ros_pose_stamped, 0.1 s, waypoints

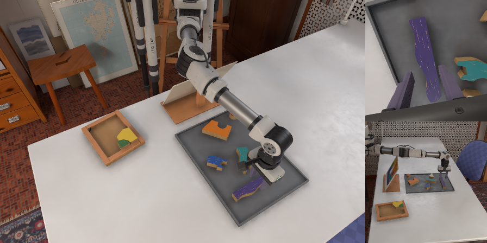R 915 -35 68, 0 -1 -100, -99 -14 0, 43. Base. Camera 1191 -417 852, -60 24 -77, 38 93 -1
pose: {position: {x: 0.9150, y: -0.0353, z: 0.0680}, orientation: {x: 0.756, y: -0.655, z: 0.002, w: 0.002}}
gripper: {position: 0.0426}
base: {forward: 0.0000, left: 0.0000, turn_left: 0.000}

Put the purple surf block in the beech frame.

pose: {position: {x: 0.9139, y: -0.0345, z: 0.0630}, orientation: {x: 0.758, y: -0.652, z: -0.001, w: 0.002}}
base: {forward: 0.0004, left: 0.0004, turn_left: 0.000}
